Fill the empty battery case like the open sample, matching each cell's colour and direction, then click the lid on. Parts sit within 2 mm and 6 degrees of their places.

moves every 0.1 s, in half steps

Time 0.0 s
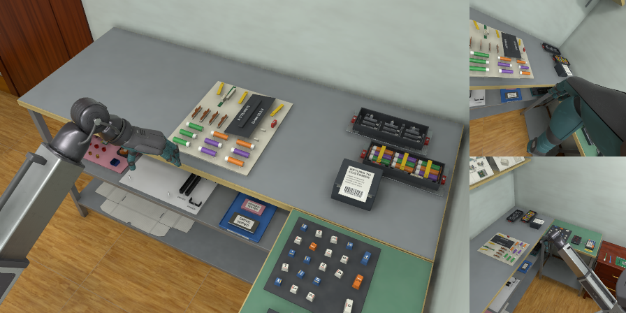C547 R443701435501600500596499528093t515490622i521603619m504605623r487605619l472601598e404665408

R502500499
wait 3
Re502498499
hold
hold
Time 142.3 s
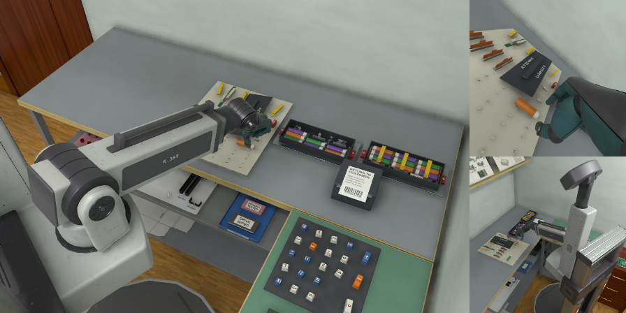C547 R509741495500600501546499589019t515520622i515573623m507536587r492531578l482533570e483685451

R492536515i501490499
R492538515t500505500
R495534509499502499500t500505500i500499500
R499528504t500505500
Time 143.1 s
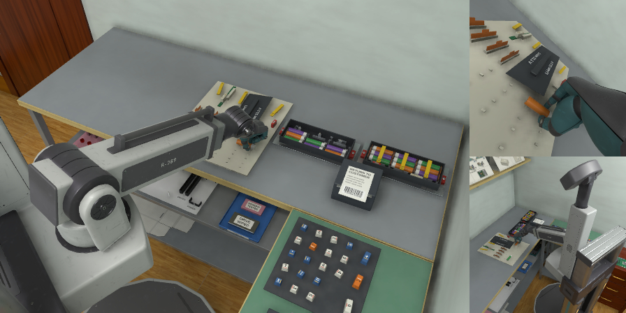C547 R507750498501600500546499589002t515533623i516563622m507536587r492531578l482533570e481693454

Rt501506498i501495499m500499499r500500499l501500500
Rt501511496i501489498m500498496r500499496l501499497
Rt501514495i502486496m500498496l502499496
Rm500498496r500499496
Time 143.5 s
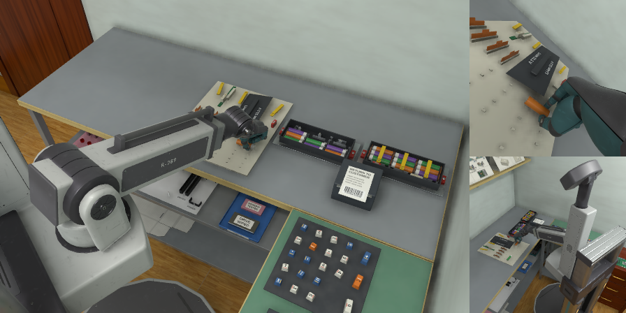C547 R507750498501600500546499589000t515534622i516562622m507535584r492530575l482532568e481693454

Rt501514495i502486496m500498496r500499496l502499496
Rm500498496r500499496l501499496
Rm500499496r500499496l501499496
Rm500499496r500499496l501499496
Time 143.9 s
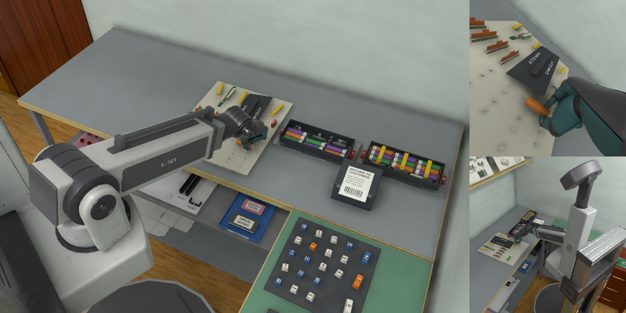C547 R507750498501600500546499589000t515534622i516562622m507533579r492529571l484530562e481693454

Rm500499496r500499496
R503496500m500499496r500499496l500500498
R503488500m500499496r500499496l500501498
R503472500
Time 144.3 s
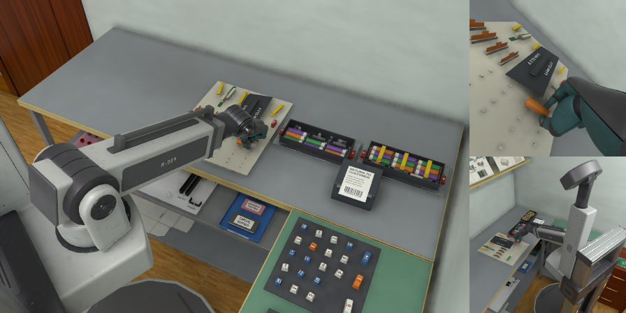C547 R507749498501600500546499589000t515534622i516562622m507532574r492528567l483530558e481692454

R511456502499500501500t502513495m500500497r500500497l500501499
R537444510494500503500
R567440518487502505500
R597452524483502506500m500501498r499501498l501500500
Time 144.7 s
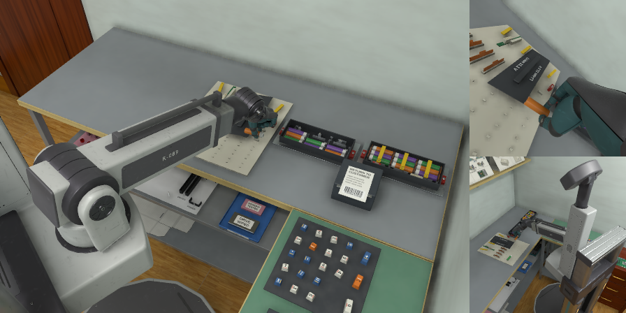C547 R516737500498600494547506588000t515534622i516562622m507532572r492528565l483531557e488682458

R620466526479502508500
R633482521478502510500
R638496515478502510500
R636506508479502508500
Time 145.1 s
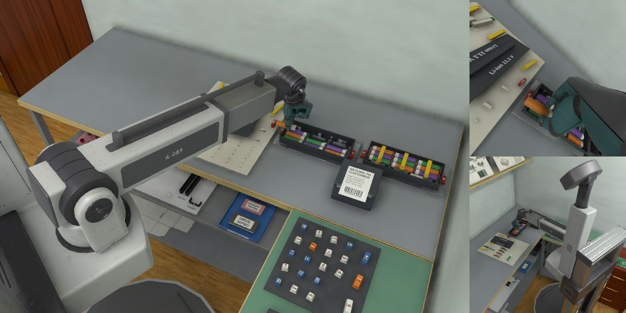C547 R543734504491597479547523585000t515534622i516562622m507533570r492529565l483531557e516677471

R629514504480502507500
R612524499483500506500
R590530496485500505500
R564526496490500502500
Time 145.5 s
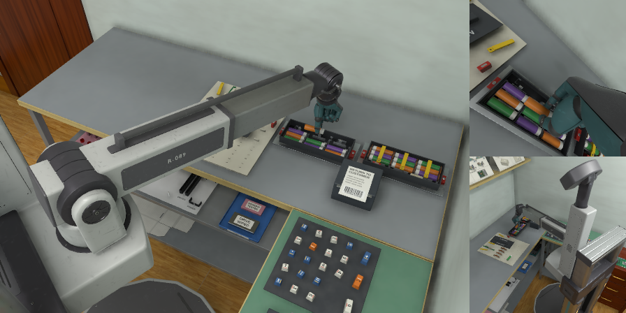C547 R565739503486593467546536581000t515534622i516562622m507533570r492529565l483531557e541679480

R541520497494500500500
R520510496
hold
hold
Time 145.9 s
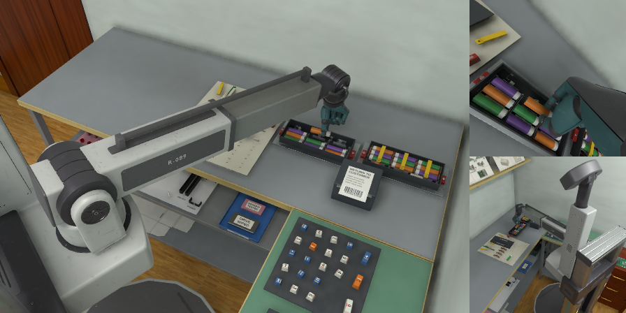C547 R569741503486593465546537581000t515534622i516562622m507533570r492529565l483531557e547681481

R500500500
hold
R500500500
R499500501
hold
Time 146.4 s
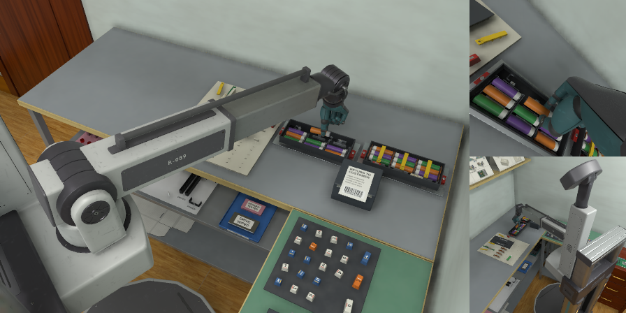C547 R569741503486593465546537581000t515534622i516562622m507533570r492529565l483531557e546682481

hold
hold
R500512500499502501500
R500526500
R500530500500502503500
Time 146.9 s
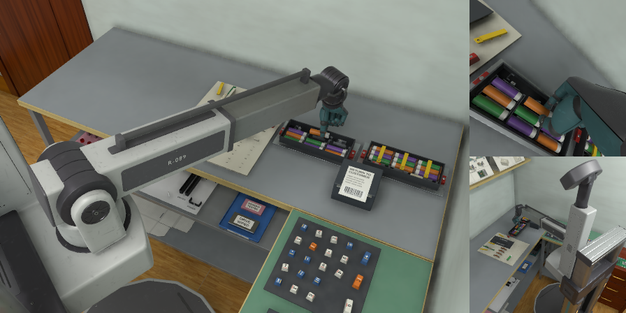C547 R568743503485593465547538580000t515534622i516562622m507533570r492529565l483531557e547684482

R500526500
R499516499
R497506500
R496500502
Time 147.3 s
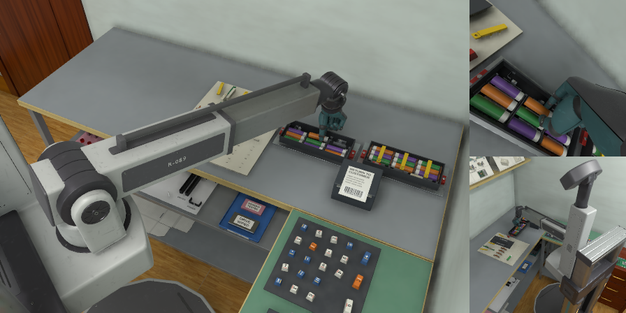C547 R568748503484593465547538580000t515534622i516562622m507533570r492529565l483531557e547687481

R496500502
R500500500503500508500
R503500500508500515500
R503502500508500512500
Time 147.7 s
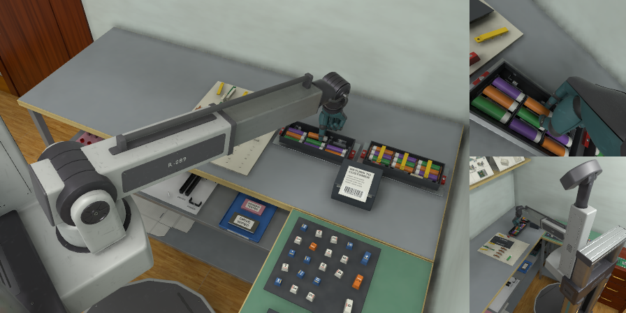C547 R568748504480592468545538581000t515534622i516562622m507533570r492529565l483531557e549687481

hold
hold
Rt502510497i501489498
Rt501503499i501496499r500500499l501500500
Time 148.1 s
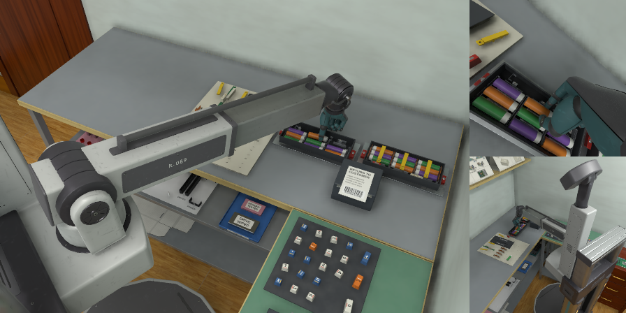C547 R568748504478592469544538581000t515534622i516562622m507533570r492529565l483531557e550688480

Rt500499500i500501500r500500501l499500500
Rr499500500l500500501
Rr500500499l501500500
Rt500500499i500501500r500500499l501500500
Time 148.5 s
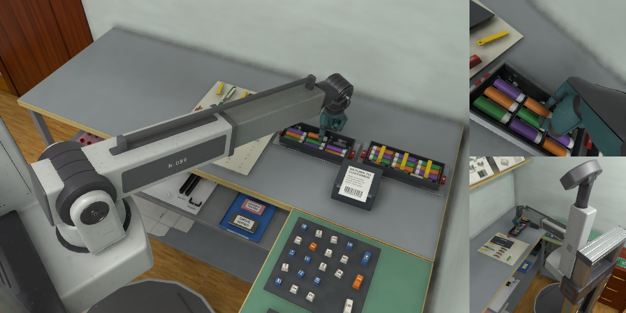C547 R567748504478592469544538582001t515532622i516563622m507533570r492528565l482531557e550688480

Ri500501500
hold
hold
Ri500502499
Ri500502499
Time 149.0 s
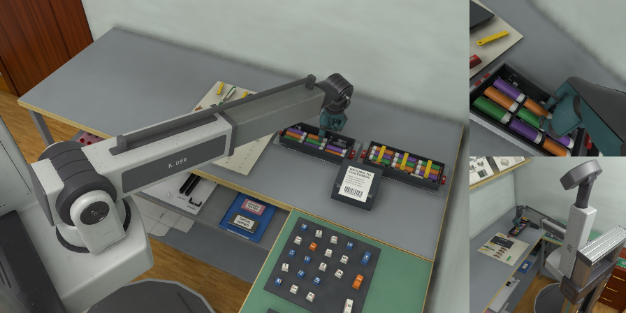C547 R567748504478592469544538582001t515532621i516563622m507533570r492528565l483531557e550688480

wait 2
Rt500500501i500502500
hold
R500500500
Ri500502501
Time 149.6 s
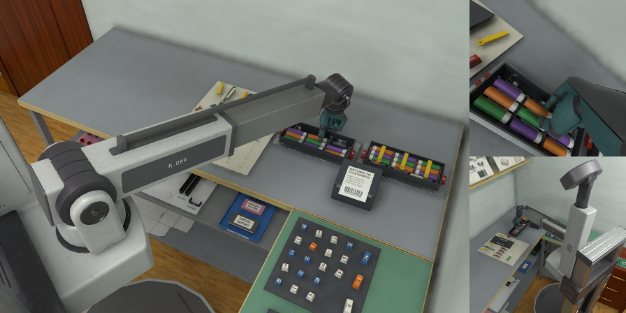C547 R567748504478593469544538582001t515532622i516564622m507533570r492528565l483531557e550688480

Ri500502501
Ri500502501
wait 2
R500494500
R501488499
R508476497505502494500
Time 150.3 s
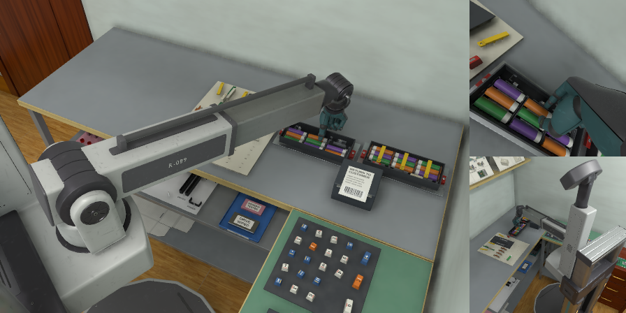C547 R567747504478592469544538581002t515532622i516566622m507533570r492528565l483531557e550686480

R515468495514506488500i500499500
R525468490522510482500t500498500m500500503r500500503l500500502
R531476487526512478500t500497500i499501500m500502506r500501505l500500505
R528482487523512481500m500501507r500501505l500501510
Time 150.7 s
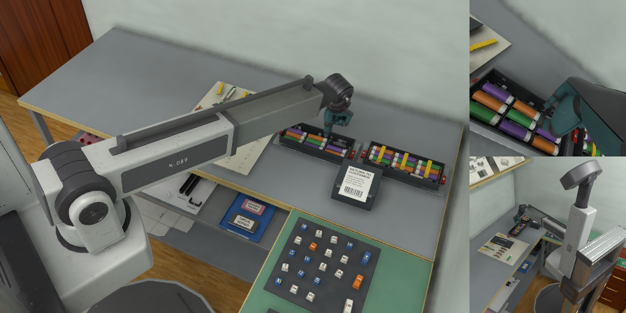C547 R571741503486597481551524583003t515531622i516565622m507533572r492528566l483531558e547683472

R519488491515508487500m499502511l500501507
R511494494507504493500r499501503
Rm500502505r499501503l500501502
R501500499501500499500m500501503r499501503l500501502
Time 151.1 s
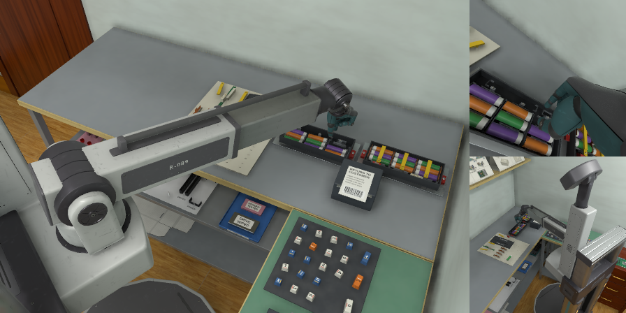C547 R575739501494599490557511582006t514529622i515567623m506535583r492530573l482531565e545683468

Rm500501503r500501503l500501502
Rr500501503l500501502
R499502501t501502500i500502500m500501502r500501503l500500504
R492508506t500505500i500499500r500500502
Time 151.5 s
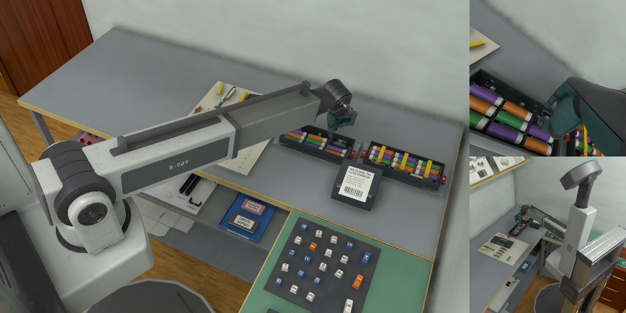C547 R575739501494599491557511582007t514529622i515567623m506536586r491531576l482532567e545683468

R482516511i501495500
R472524515t500505500i501492499
R470530518497500500500t500504500i501493499
R479528514t501504499i500499500
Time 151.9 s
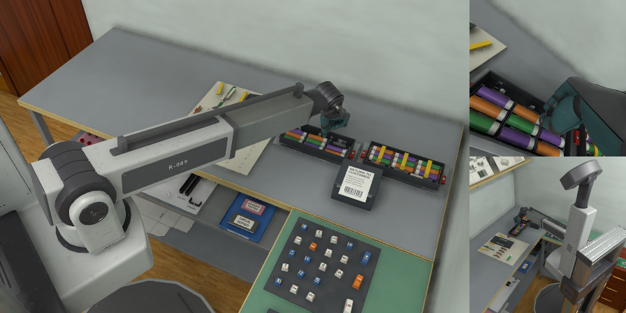C547 R570744505494599490557511582000t515535622i516560622m506536587r491531578l482532570e540687470

R492524509t503521491i503483495m500499497r500499497l501500498
R500522503t500501500i500499500m500499500r500500499l501500501
R503520503t500504499i501494498l500500501
R503512500t498494503i499503501m500500501r500500501
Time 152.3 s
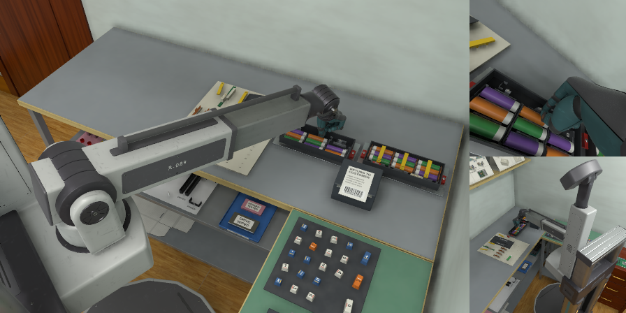C547 R569748506494599490557512582000t516544619i517556621m506536586r491531578l482532570e540690472

R501506499t498492503l500501501
R500494497t498491504
R500480497t498490504i500501500
R500460497t498490504
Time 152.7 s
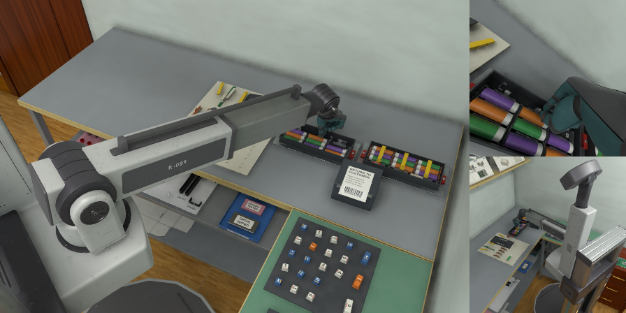C547 R569746506494599490557512582000t515539622i516558621m506537587r491531579l482532570e539689472

R500448497
R501450499t500501499
R501462499t501504499
R501480499t501504499
